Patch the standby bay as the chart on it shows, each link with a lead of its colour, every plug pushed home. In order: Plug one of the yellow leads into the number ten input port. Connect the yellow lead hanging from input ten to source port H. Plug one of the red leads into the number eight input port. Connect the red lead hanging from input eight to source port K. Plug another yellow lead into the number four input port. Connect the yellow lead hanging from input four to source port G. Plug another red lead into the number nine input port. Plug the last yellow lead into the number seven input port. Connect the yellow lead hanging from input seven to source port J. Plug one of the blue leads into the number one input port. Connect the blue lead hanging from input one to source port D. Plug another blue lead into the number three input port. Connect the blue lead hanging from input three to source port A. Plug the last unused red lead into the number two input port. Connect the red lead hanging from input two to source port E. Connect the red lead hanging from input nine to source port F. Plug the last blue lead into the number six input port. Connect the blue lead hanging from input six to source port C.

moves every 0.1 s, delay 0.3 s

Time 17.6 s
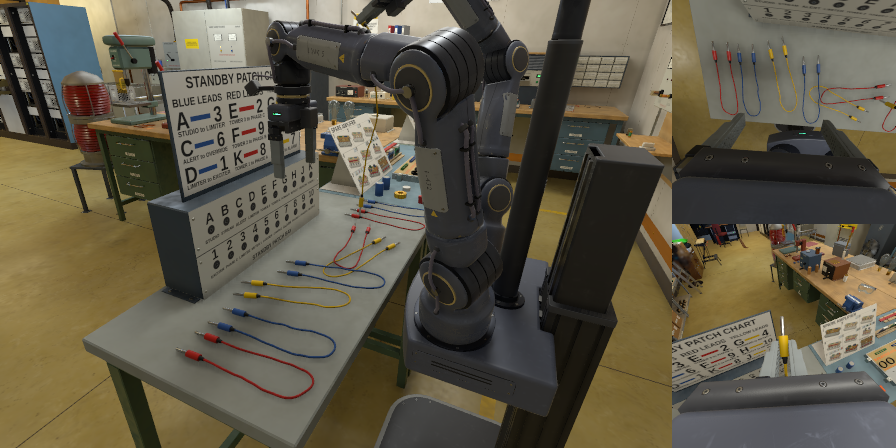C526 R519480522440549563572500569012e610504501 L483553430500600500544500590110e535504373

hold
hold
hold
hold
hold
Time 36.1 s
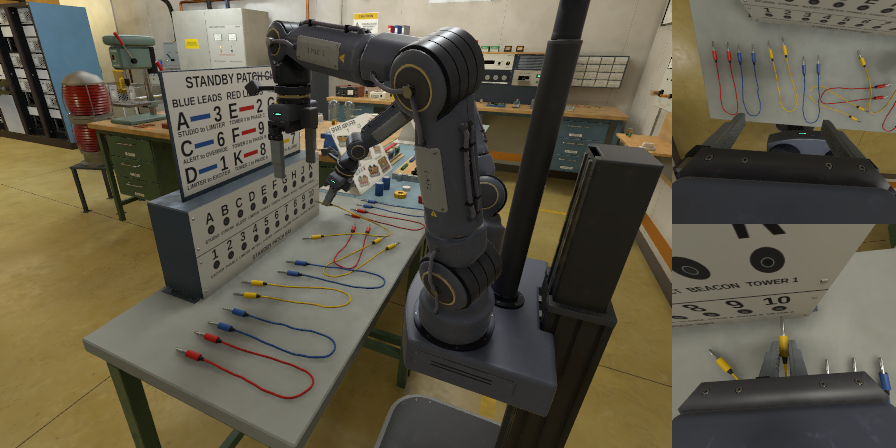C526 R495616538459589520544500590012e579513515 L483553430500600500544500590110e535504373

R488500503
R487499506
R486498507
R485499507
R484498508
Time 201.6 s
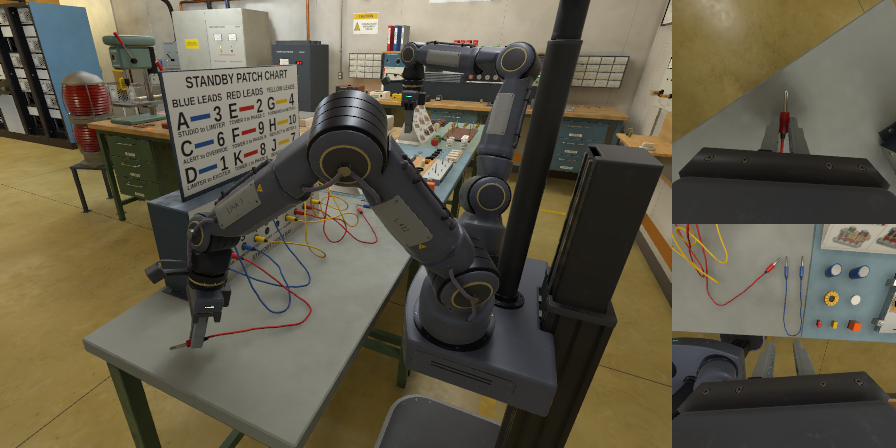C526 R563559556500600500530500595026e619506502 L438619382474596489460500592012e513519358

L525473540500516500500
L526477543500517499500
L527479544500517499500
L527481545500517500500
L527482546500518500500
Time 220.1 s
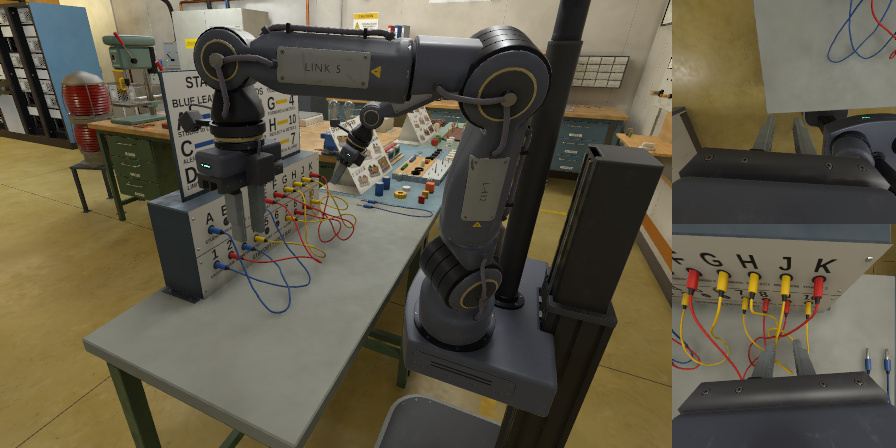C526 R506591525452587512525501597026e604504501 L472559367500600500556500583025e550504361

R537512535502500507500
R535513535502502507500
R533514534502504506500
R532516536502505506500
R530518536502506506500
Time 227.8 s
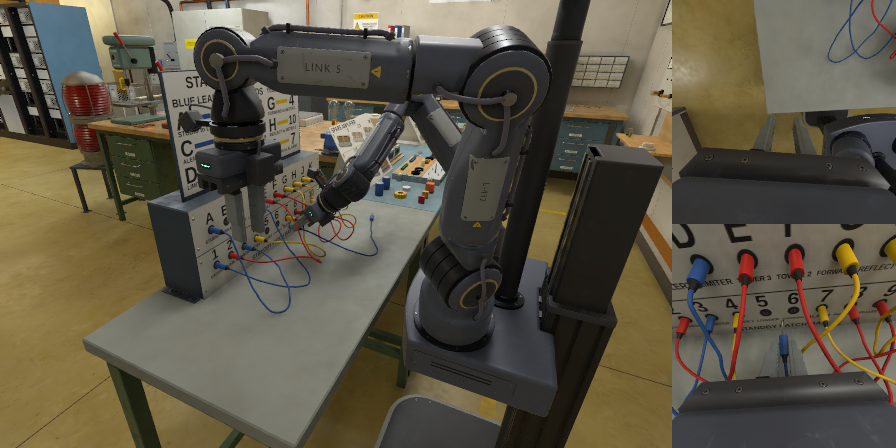C526 R473614486433567532543500590012e554525512 L472559367500600500556500583025e550504361

R502500504
R502500503
hold
hold
hold
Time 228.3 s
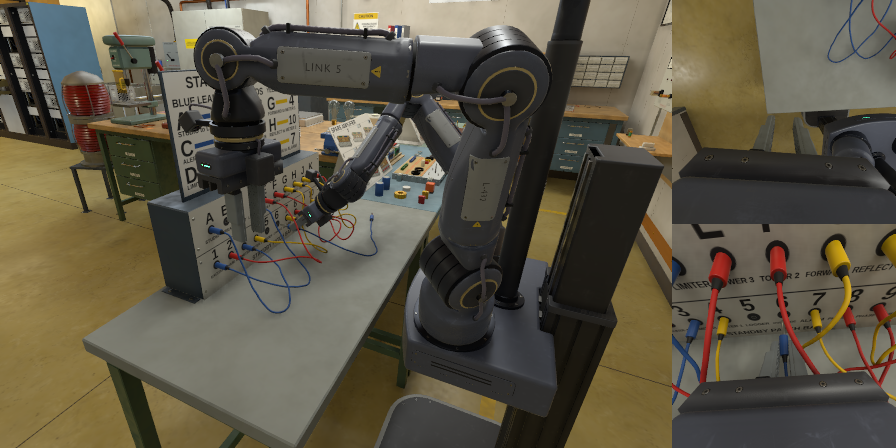C526 R472615490433566532543500590012e555526514 L472559367500600500556500583025e550504361

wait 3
R501499501
hold
hold
R497499503
R493500505500501501500
R490500506
R487500506
R486499508500500500500
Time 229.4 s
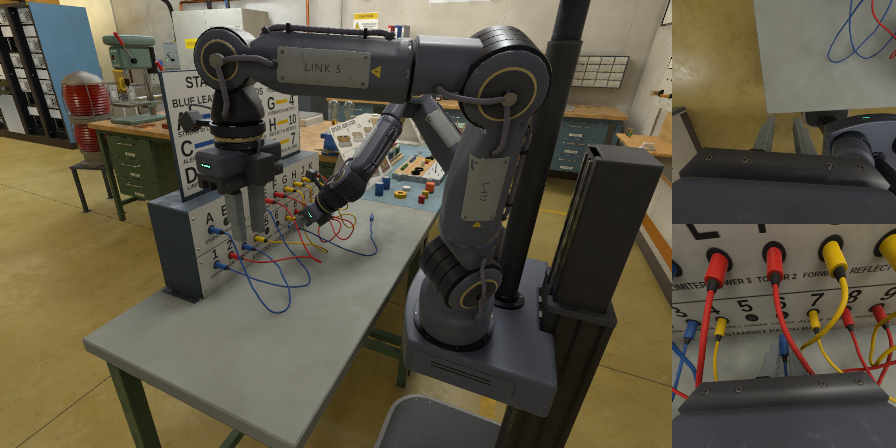C526 R471615492433566533544500590012e554526514 L472559367500600500556500583025e550504361

R487499508
R486498509
R486498509
R488499508
hold
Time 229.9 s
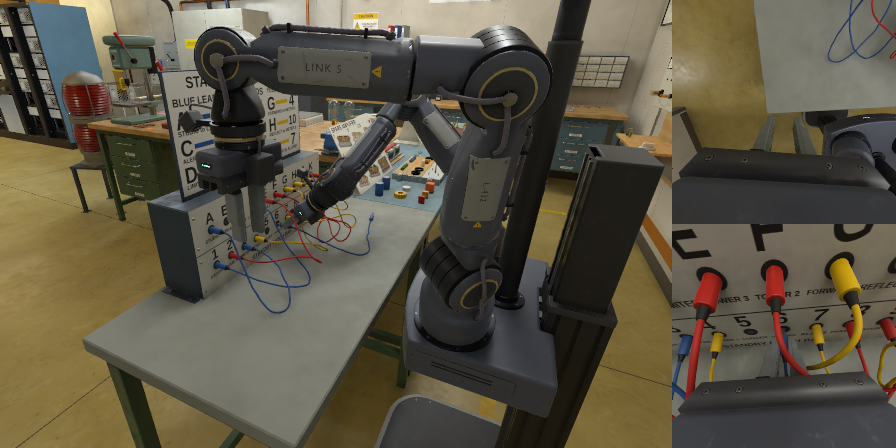C526 R465615494433567532544500590012e552528515 L472559367500600500556500583025e550504361

hold
hold
hold
hold
R499498502
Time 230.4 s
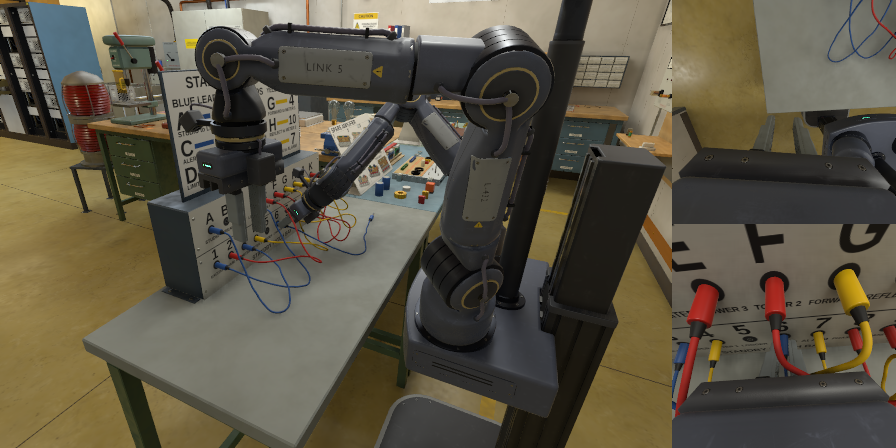C526 R463615495433567532544500590012e552529515 L472559367500600500556500583025e550504361

R502498501
R502499500
R502499500500500500514
hold
hold
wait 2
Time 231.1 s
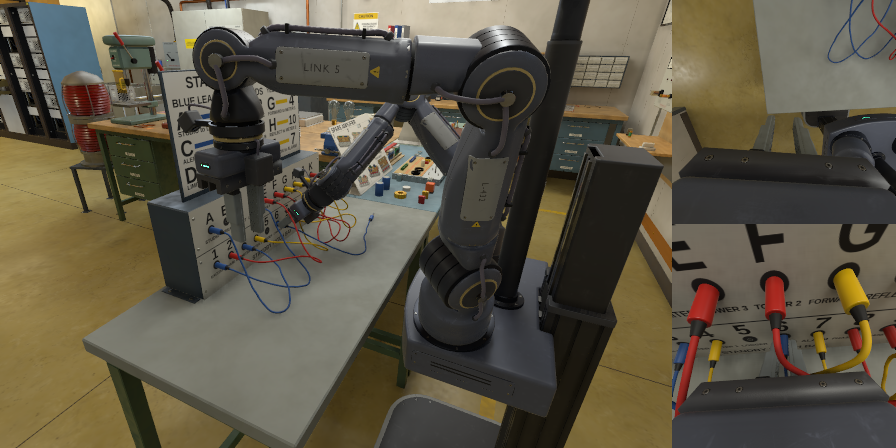C526 R463615495433567532544500590012e552529515 L471559367500600500556500583025e550504361

hold
hold
hold
hold
hold
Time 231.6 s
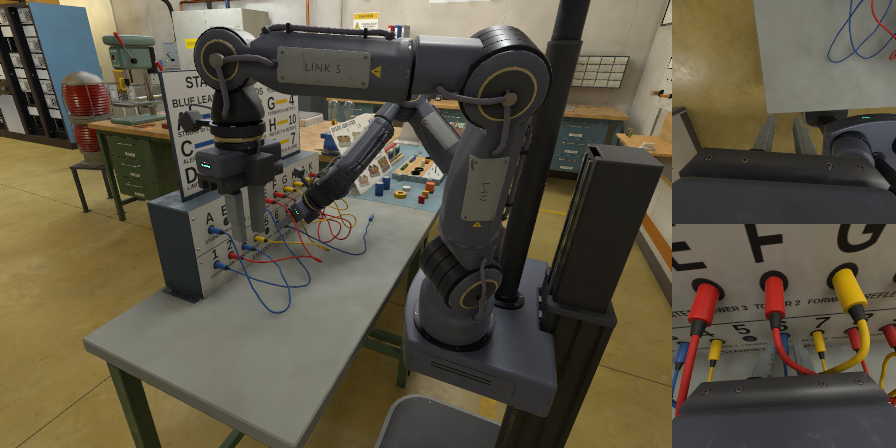C526 R463615495433567533544500590026e552529515 L472559367500600500556500583025e550504361

R510490496 L503502513500502500500
R520479491499500498500 L506506528500504501500
R530469486498499495500 L509509541501505501500
R536465484496498492500 L510511550501507501500
R539462484495498489500e540477501 L509512555502508502500
R540461487494498487500 L510513556502509502500
R541462496494498486500 L510513554502509502500
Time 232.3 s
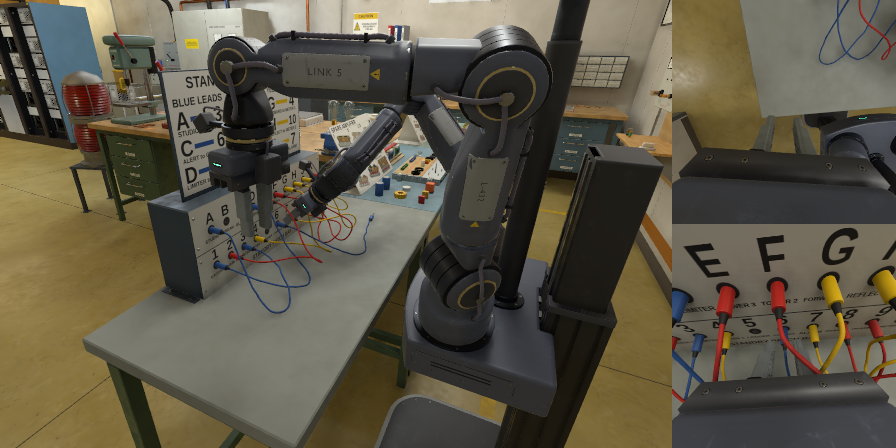C526 R473606491436570531543500590026e563519513 L474562380499600501561500579025e550504360

R541464507494497485500 L509512554502510502500
R538468521494497485500 L509512554502510501500
R535472532493497484500 L510512555502510501500e466508500
R531477541493497484500 L511513555503511502500e463510503
R528482546494497484500 L511513554503511502500
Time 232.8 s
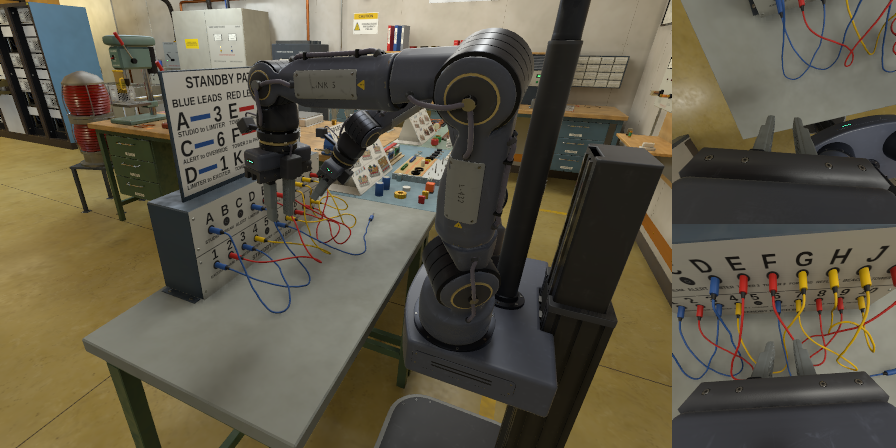C526 R494586489454586520539500592026e588511515 L478569410496600504574500567025e541506360

R528485547495497485500 L513512553503511502500
R530486547495497485500 L514512553503511501500
R534485546495498486500 L516513553503512501500
R536486543496498487500e509502504 L516513552503512501500
R540485541497498488500 L518513552503512502500
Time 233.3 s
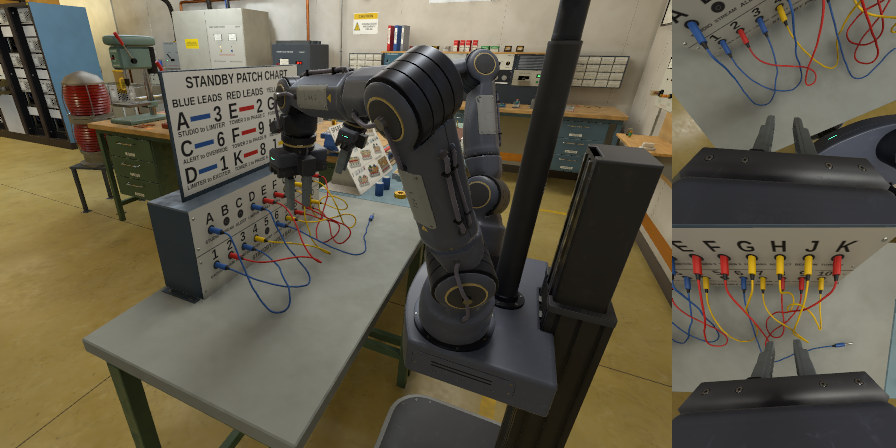C526 R510576511479597507533500594026e600510516 L484577439495599509586500551025e520512366

R543485540498499490500 L519513552503512501500
R545486536499500494500 L520513551503512501500e476515538
R545487532 L521513549503511501500e480515539
R546486531 L523513549503511501500e485515542
R546487530 L523513548503511501500
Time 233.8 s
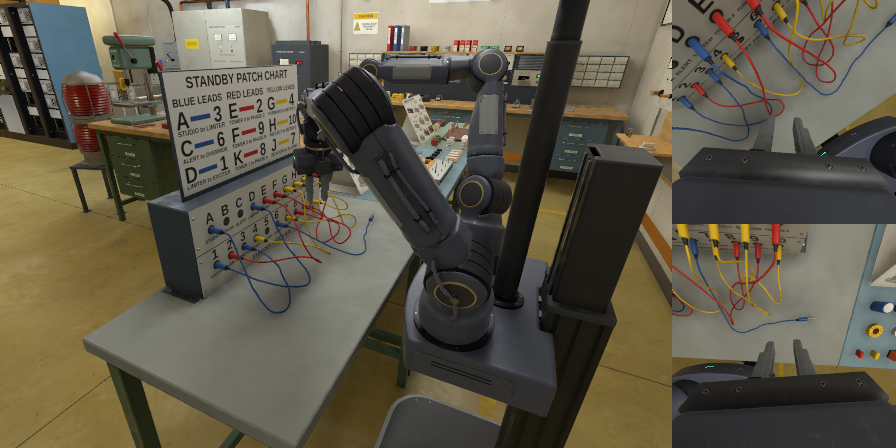C526 R530568534499600500530500595026e608508513 L493584468496599514595500530025e505519384

R547487530 L525514549504512500500
R545487528 L526513549504511500500
R536489521 L526512546503510501500
R527492515 L528513547503511501500e503519545
R514496507 L528513546503511500500
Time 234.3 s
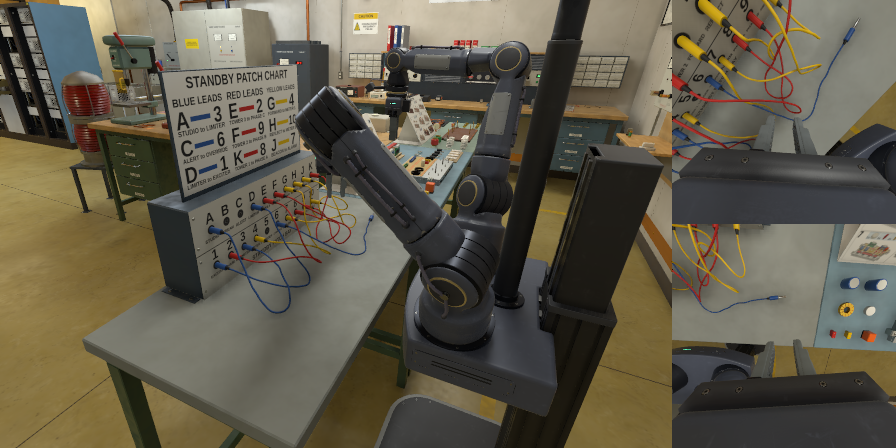C526 R554561550499600500530500595026e616504500 L506592495499598519600499509025e501527408

L527514545503510500500
R501499498 L528514546503509500500
L528515545503509500500
L528516545503508500500
L526517542503507500500e521529539
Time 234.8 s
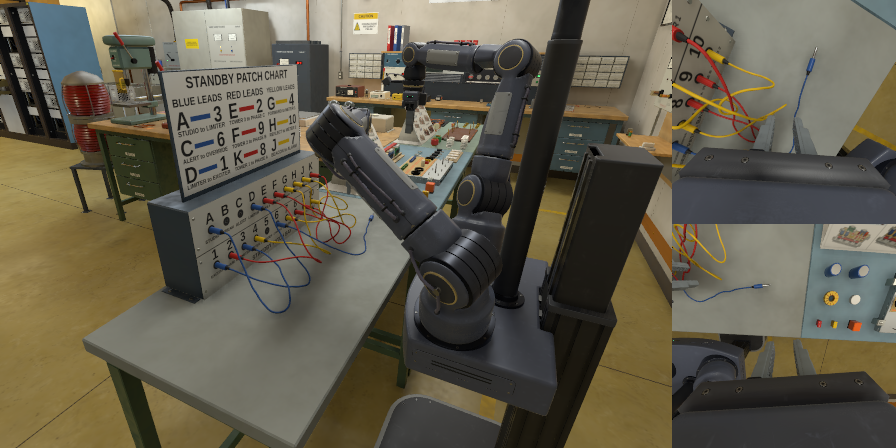C526 R564559556500600500530500595026e616504497 L521600520503597523600500490025e506537432

L521518533502506500500e518527531
L513518521501505500500
L505513510502503500500
L501509502
L500506499
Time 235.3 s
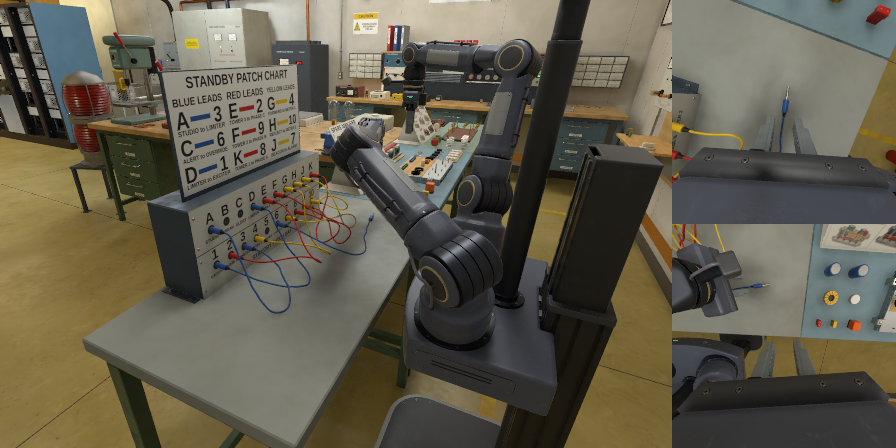C526 R564559556500600500530500595026e616504497 L534609542506596526597500476025e517550451

hold
L500501498
hold
hold
hold
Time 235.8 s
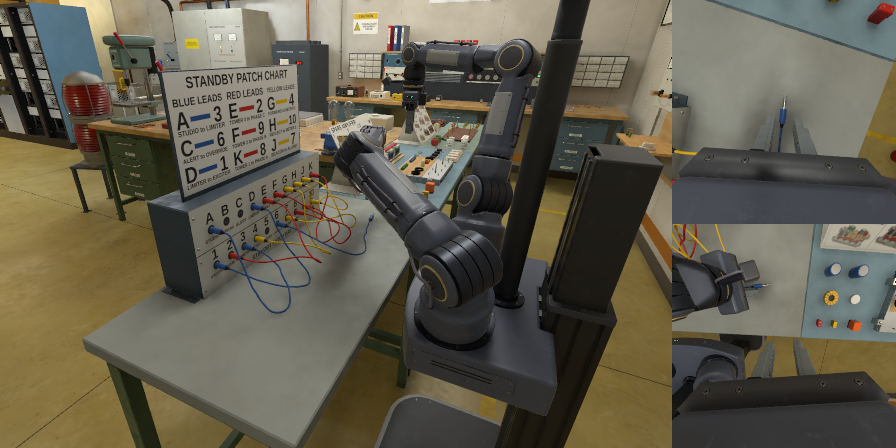C526 R564559556500600500530500595026e616504497 L535613544507596527597500475025e516552451

hold
hold
R500499497 L500499498
L500498497
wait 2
L501500499
L501501499
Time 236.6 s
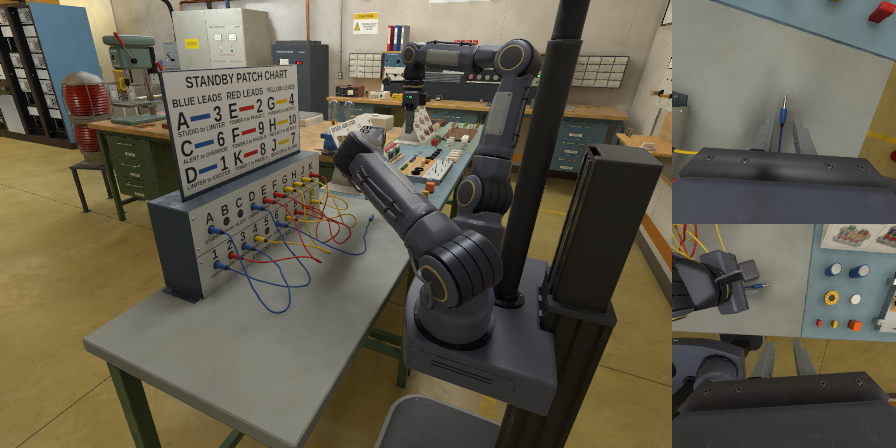C526 R564559556500600500530500595026e616504497 L535613543507596527597500475025e516551451

L501508499500501500500
L501516499
L500521499500501500500
L500523499500501500500
L501523499500501500500
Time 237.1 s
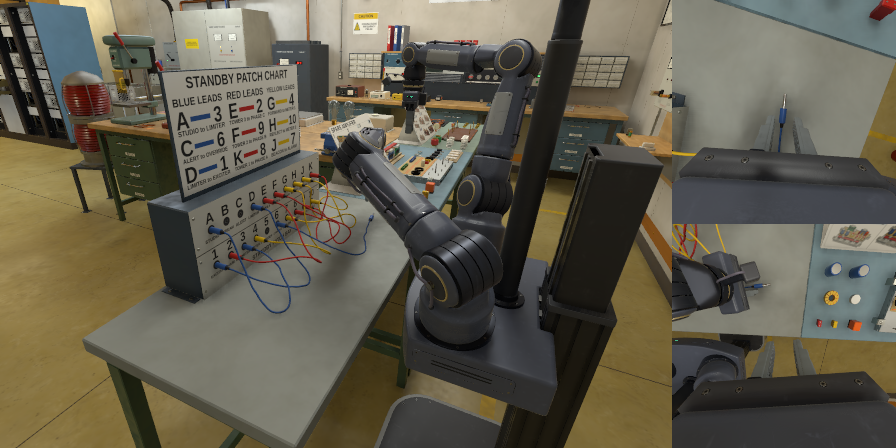C526 R564559556500600500530500595026e616504497 L535617543507596527597500474025e515553451

L501523498500502500500
L501521499
L500517499
L500510499
hold
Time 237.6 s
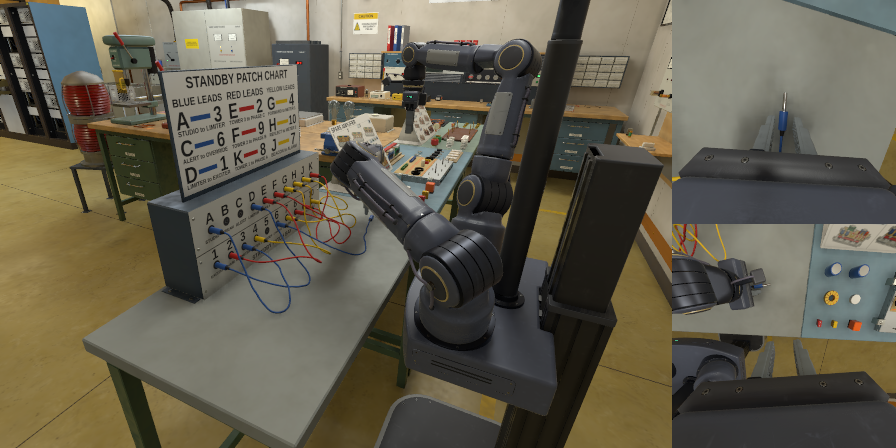C526 R564559556500600500530500595026e616504497 L535630544508596526596500472025e514558453

hold
L501499499500500500474
hold
hold
hold
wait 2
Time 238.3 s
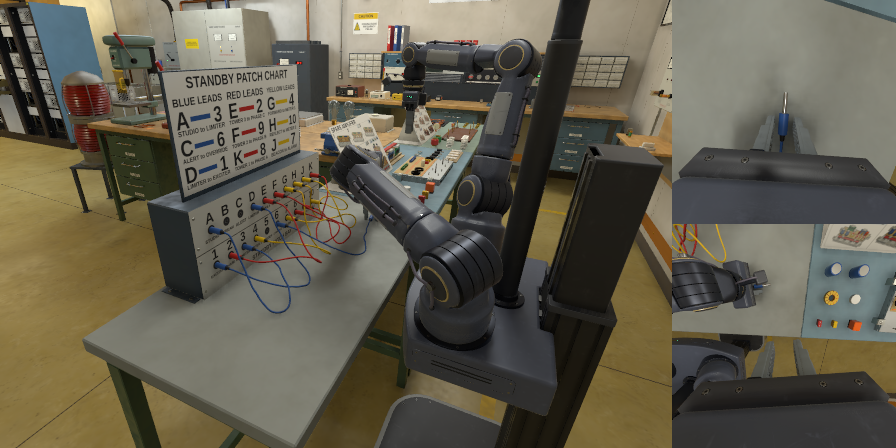C526 R564559556500600500530500595026e616504497 L535633544508596526596500472022e514560453

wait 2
L502486497
L504471496
L505457493e501481492
L504452489e499479489
L493454478
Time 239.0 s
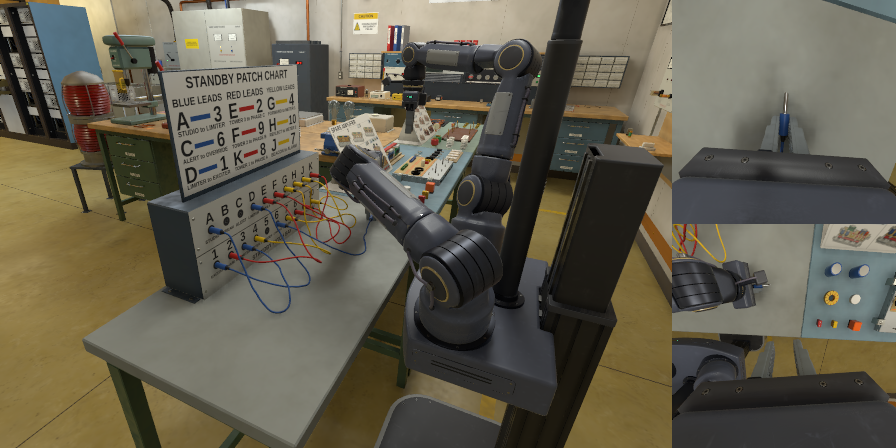C526 R564559556500600500530500595026e616504497 L536629543508596526596500472012e515556452

L482462468
L474470461
L472475459
L470479458500495500500e478482458
L468482457500489500500
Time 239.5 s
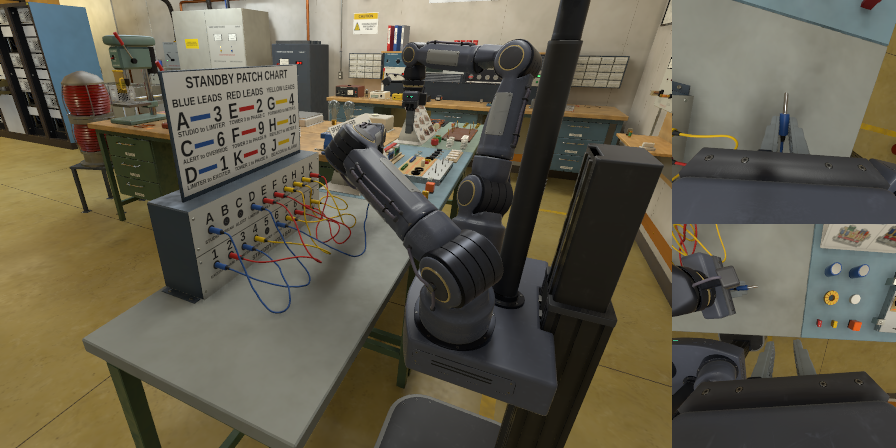C526 R564559556500600500530500595026e616504497 L531607533508596527596500472012e508543439

L468485458499484500500
L469486459499482499500
L471488462499482500500
L471489464500481500500
L473490467500481500500e501487469
